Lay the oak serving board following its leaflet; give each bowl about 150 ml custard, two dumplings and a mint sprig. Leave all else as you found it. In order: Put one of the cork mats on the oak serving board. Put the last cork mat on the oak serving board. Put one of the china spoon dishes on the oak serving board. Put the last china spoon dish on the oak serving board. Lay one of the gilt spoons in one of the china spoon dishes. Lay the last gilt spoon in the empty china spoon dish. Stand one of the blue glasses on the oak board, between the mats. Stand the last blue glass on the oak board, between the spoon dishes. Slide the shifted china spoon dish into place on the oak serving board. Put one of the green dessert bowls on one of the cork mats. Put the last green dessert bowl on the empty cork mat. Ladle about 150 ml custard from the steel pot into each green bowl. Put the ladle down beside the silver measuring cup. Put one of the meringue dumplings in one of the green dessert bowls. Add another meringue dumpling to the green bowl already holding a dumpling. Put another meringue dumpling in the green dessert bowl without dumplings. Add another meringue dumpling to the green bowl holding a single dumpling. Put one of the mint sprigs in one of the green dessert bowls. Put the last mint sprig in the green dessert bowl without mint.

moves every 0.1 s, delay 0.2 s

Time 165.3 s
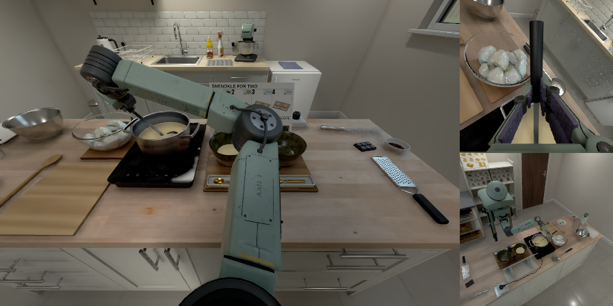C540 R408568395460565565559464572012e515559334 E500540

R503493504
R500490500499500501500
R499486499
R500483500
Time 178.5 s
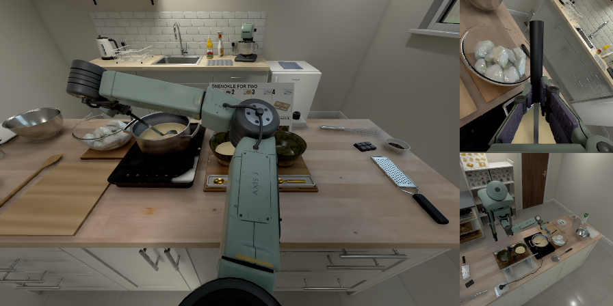C540 R405571391468559574553446565012e512554333 E500540

R504497504495500504500
R507494508491500508500
R509492511489500510500
R509493511489500510500
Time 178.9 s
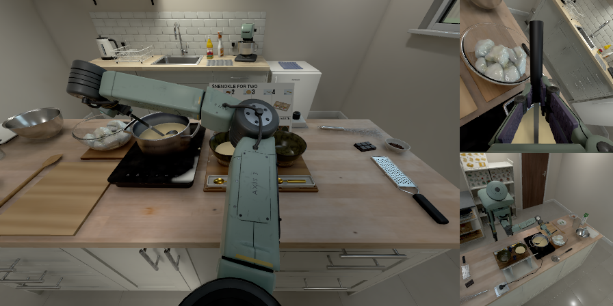C540 R406571392467561572554450567012e513556333 E500540

R509494511489500510500
R508494510490500509500
R505493507493500506500
R502491503
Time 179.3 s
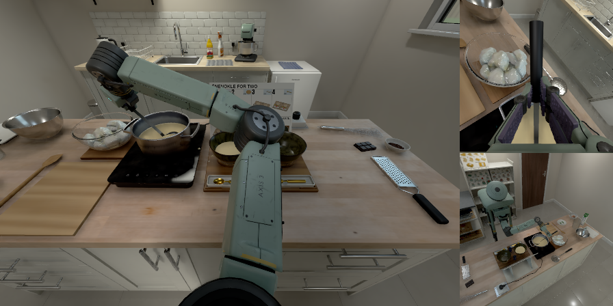C540 R409568396458567561560470574012e516560334 E500540

R500488500
R500484499
R500482500
R500480500
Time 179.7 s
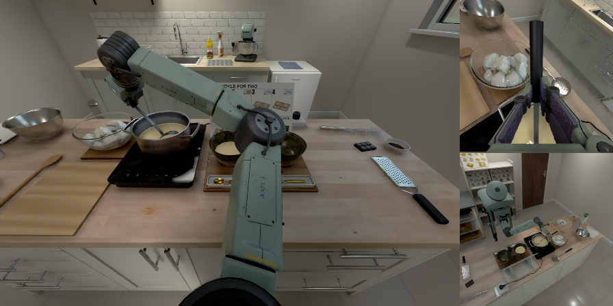C540 R410564398455568558561475575012e515559334 E500540

R500482500
R500484499
R500487500
R500490500
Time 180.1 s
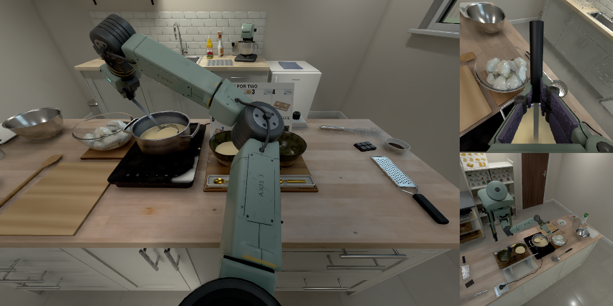C540 R410557398455568559561475575012e513555333 E500540

R500492500
R500494499
R501494501498500500500
R503494503496500502500
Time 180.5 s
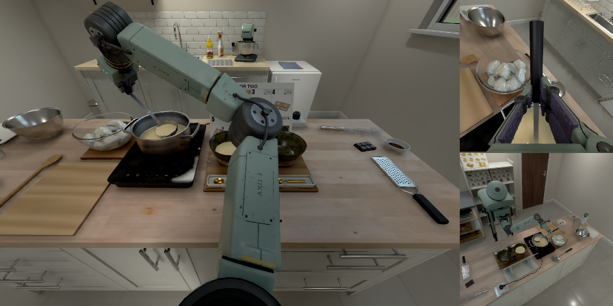C540 R410553398455567559561475575012e512553332 E500540

R506494507493500505500
R509494510491500507500
R510493511490500508500
R508494509490500507500
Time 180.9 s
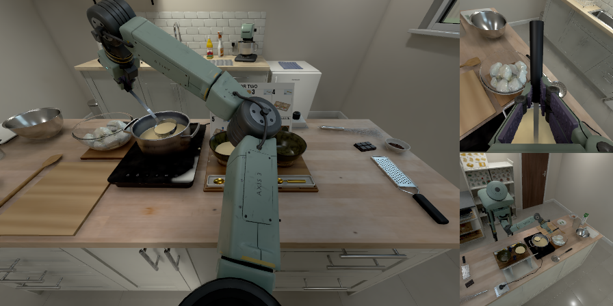C540 R412551400452569554562484577012e512554333 E500540

R506495507493500505500
R503496504496500503500
hold
hold
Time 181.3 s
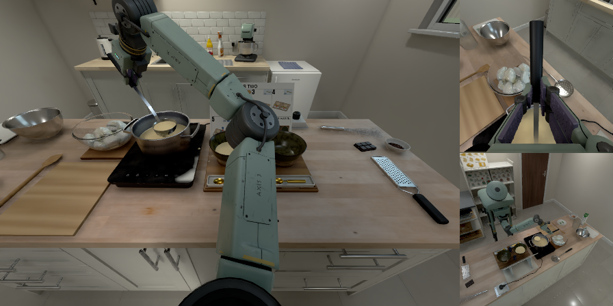C540 R415548403445570546563499578012e511556333 E500540

hold
hold
hold
hold
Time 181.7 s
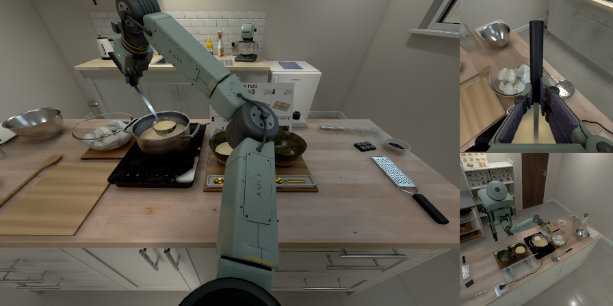C540 R415548403444570545563500578012e511556333 E500540

hold
hold
hold
hold
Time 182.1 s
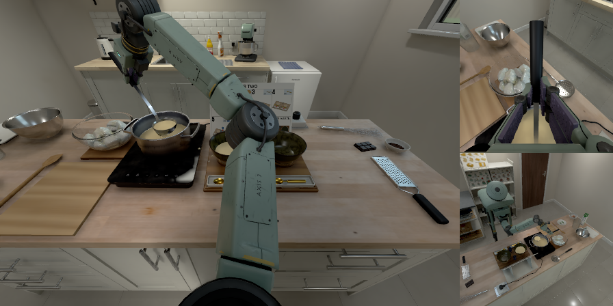C540 R415548403444570545563500578012e511556333 E500540

R501498500
R501490500
R500482500
R501480499
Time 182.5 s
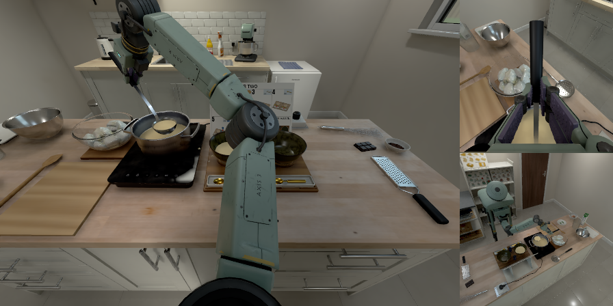C540 R415548404444570545563500578012e511555333 E500540

R504485499
R513490500500501500500
R522494501499502500500
R532498502499503500500
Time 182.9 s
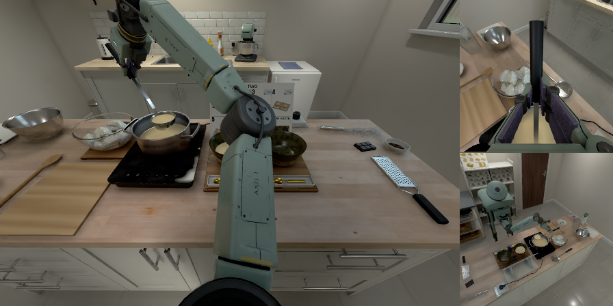C540 R416541403444570545563500578012e510551332 E500540

R540501503499504500500
R548503505500505499500
R552504505499506499500e533510494
R554505505499506499500e533511493
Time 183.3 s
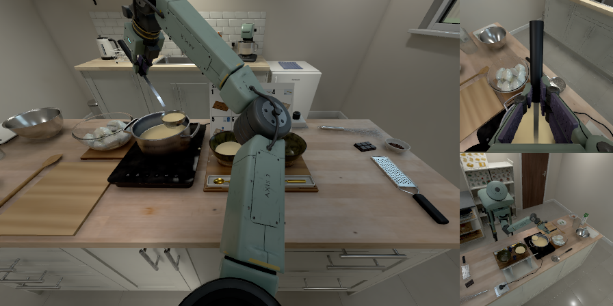C540 R430540404446569548567500574012e522553330 E500540

R554506506499506499500
R554506506499507499500
R554506505499507500500
R554506505500507500500
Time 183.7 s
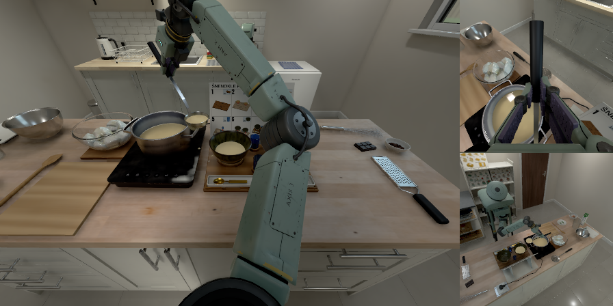C540 R452542407451570552573500568012e536557326 E500540

R554506505499507499500
R553506505499508499500
R554506505499508499500
R553506505499507500500
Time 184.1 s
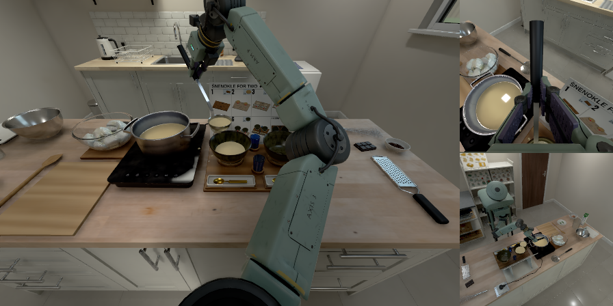C540 R475545409457570557580500560012e548560320 E500540

R555507505499507500500
R553507504500507499500e520510486
R554507503500507499500
R554507503499507499500
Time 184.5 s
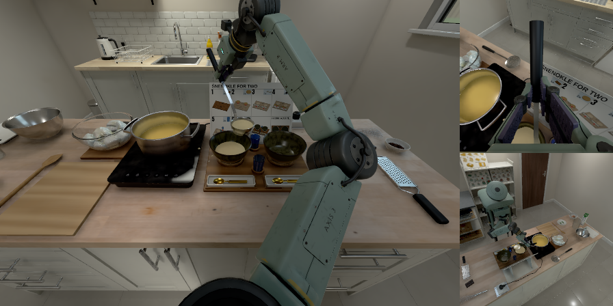C540 R497548411463570561586500552012e558564314 E500540

R553507504499507500500
R552508503499507500500
R550509503499506500500
R543509502499505499500
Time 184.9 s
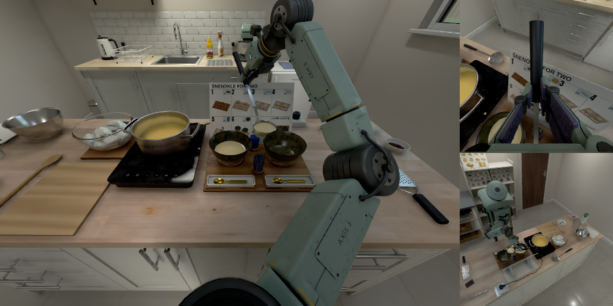C540 R519551412469570565590500543012e565567308 E500540

R536509502500504499500
R528509501500503499500
R521508500499503500500
R511506499500502499500
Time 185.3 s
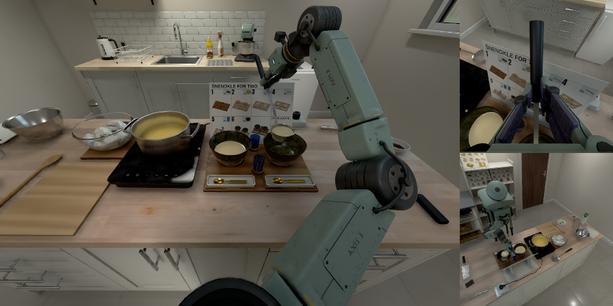C540 R536555413473570567593499537012e569570303 E500540

R502504498501501497500
R495502495503500494500
R491500493505500492500e505507494
R489499491506500491500e506507493
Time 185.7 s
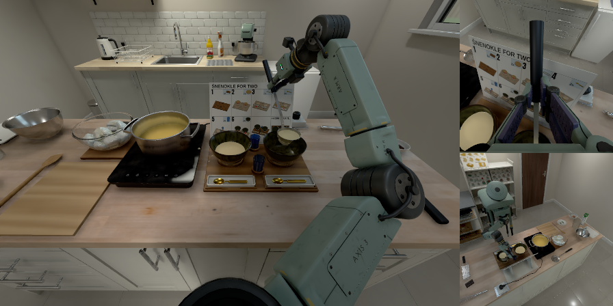C540 R540558413477569568594497535012e571571301 E500540

R489500492506500491500e506503492
R489500492506499491500
R490501492505499491500
R490502492505500491500
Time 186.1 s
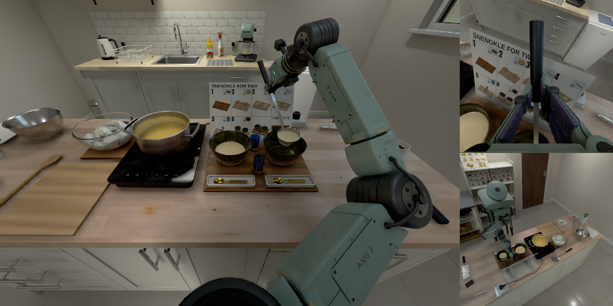C540 R536558409485565575592481534012e574574298 E500540

R489502492506500491500
R489503491506500490500
R489503492506500490500
R489504492506500490500
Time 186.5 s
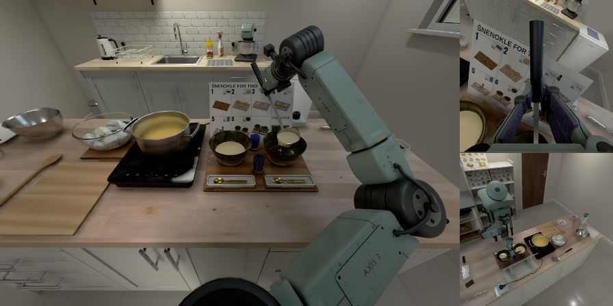C540 R531558406493559581589467532012e576574294 E500540

R489504492506500491500
R488505491507500490500
R488504491507500489500
R488505491507500489500
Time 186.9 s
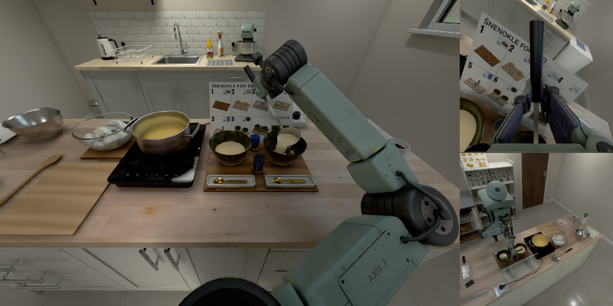C540 R527560403501551586583452528012e578575292 E500540

R488505491508500488500
R487507490508500488500
R487508490509500487500
R486510490509500486500
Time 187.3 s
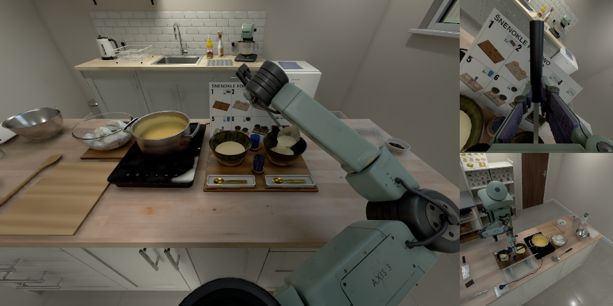C540 R522563399508540591574436521012e579575289 E500540

R487510491509500487500
R488509491508500488500
R490509493507500490500
R494506495505500493500
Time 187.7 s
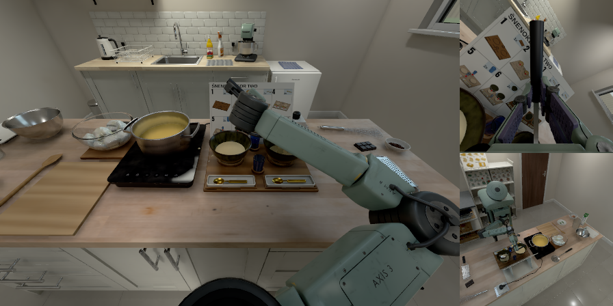C540 R516567395514525596560421512012e580576289 E500540

R496504497503500496500
R498502499502500497500
hold
hold
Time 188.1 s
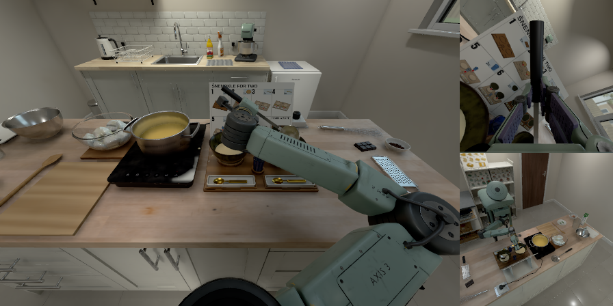C540 R514569393516518597553415506012e580577289 E500540

R500500499
hold
hold
hold
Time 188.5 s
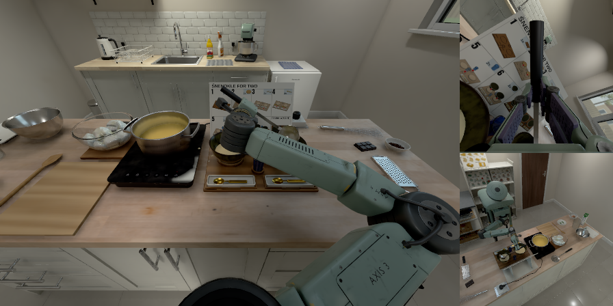C540 R513569393516517597552415506012e580578289 E500540

R504496503497500503500
R508492506494500508500
R512488509491500512500
R514487511489500514500
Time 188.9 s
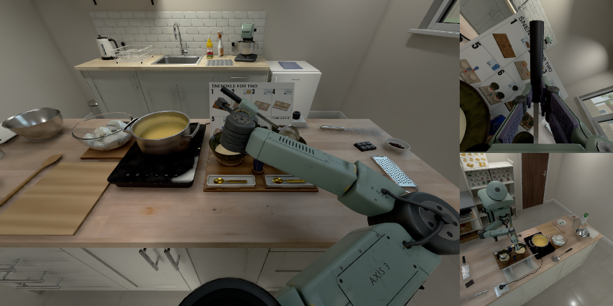C540 R514568394516520597555417508012e580577289 E500540

R516487512488500516500
R516488511489500516500
R517490511489500515500
R518491512489500515500
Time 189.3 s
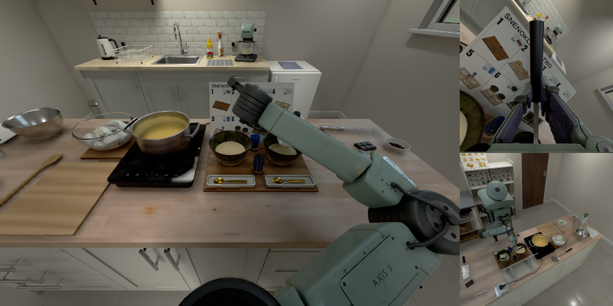C540 R520563398510538592571433520012e579575290 E500540

R518492513489500515500
R518492513489500515500
R519493514489500516500
R519493513489500516500
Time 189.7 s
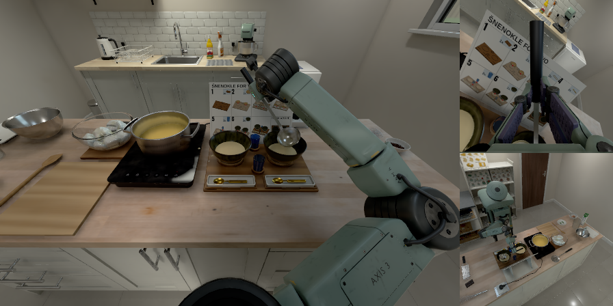C540 R527560404499553585584455529012e577574293 E500540

R517496512490500514500
R514496511491500512500
R507494507494500508500
R499491504496500504500
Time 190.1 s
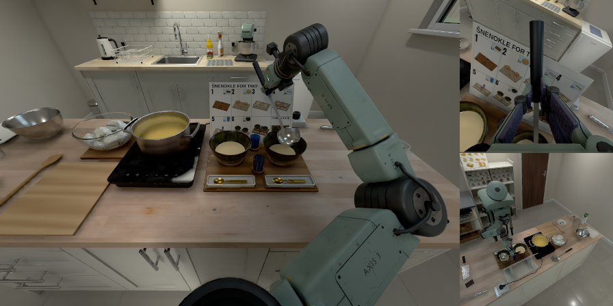C540 R535558409486564576591479535012e574573298 E500540

R486489501499499501500
R472488499500498500500
R458487497500496499500
R448487496500495498500
